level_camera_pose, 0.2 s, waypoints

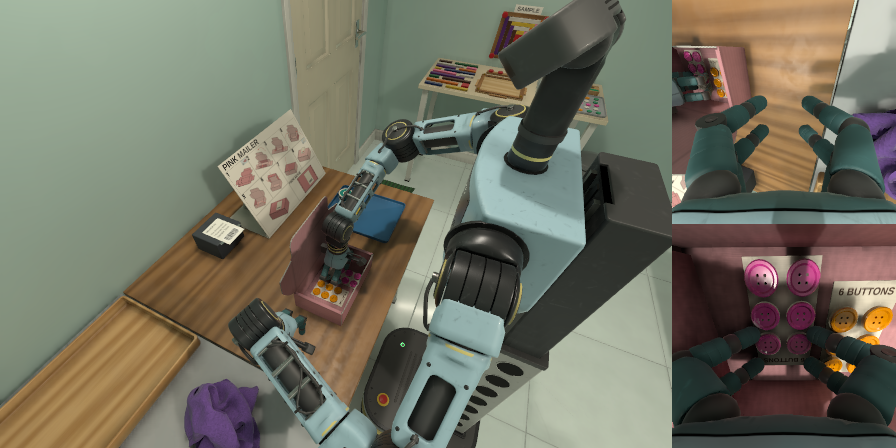R 8 870 605, 0 100 0, -44 0 -90, 41, tips 19 -29 115, 19 28 115, -19 29 115, -19 -29 115. L -105 735 331, 15 94 31, -41 34 -85, 35, tips 19 26 131, 19 -25 131, -19 -26 131, -19 26 131. Base. Camera 1636, 0 72 69, 100 0 0
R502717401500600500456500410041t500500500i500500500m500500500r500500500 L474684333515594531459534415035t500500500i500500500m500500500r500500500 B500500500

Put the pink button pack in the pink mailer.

R502707401500600500457500410043t500498501i500502501m500502501r500498501 L474684333515594530459534415035i500500501r500501500
